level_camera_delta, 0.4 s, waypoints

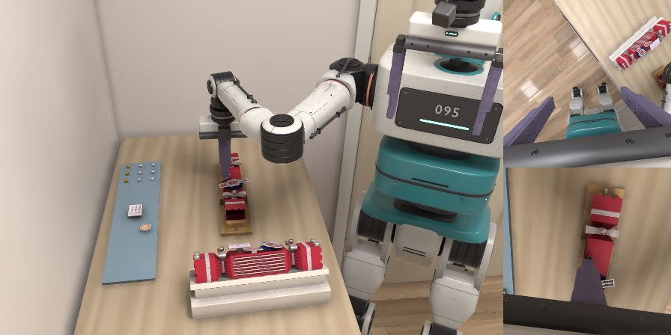R -75 774 1147, 0 100 0, 100 1 9, 0. L 304 397 748, 0 100 0, -91 0 42, 128. Base. Camera 856, 0 55 83, 100 0 0

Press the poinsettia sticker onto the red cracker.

R498492500500500500501 L499501500 B500500500
